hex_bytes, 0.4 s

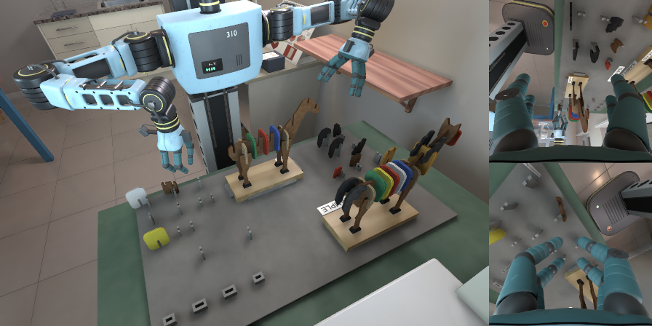R -217 488 531, 1 100 0, 22 0 98, 20, tips 19 -18 131, 19 18 131, -19 18 131, -19 -18 131. L 275 383 756, -36 91 -22, 53 0 -85, 112, tips 19 66 131, 19 -66 131, -19 -66 131, -19 66 131. Base. Camera 1419, -5 68 73, 100 7 0

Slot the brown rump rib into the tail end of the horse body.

9E877D9817F57F55B0D16800800800800800800800800800800800800800800800800800800000800800800800800800800800800800800800800800800
